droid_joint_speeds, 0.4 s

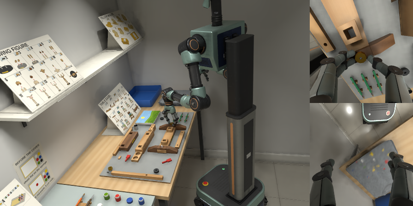R joints 5 0 107 0 -112 -90, 433 -238 162, 0 0 -100, 0 100 0, 126, tips 0 -75 146, 12 74 147, -12 74 147. L joints -26 11 117 10 -90 -166, 277 277 65, 0 0 -100, 99 16 0, 29, tips 0 24 146, 12 -23 147, -12 -23 147. Torso joints 874. Base. Camera -980 1276 992, 74 -52 -42, -62 -77 -15

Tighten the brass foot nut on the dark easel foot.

[0.00, 0.00, 0.00, 0.00, 0.00, 0.00, 0.00, 0.000, 0.000, 0.000, 0.000, 0.000, 0.000, 0.000, 0.000, 0.000, 0.01, 0.02, -0.01, 0.03, -0.01, 1.85, 0.77, 0.000, 0.000, 0.000, 0.000, 0.000, 0.000, 0.000, 0.000, 0.000, 0.000, 0.000, 0.000, 0.000]
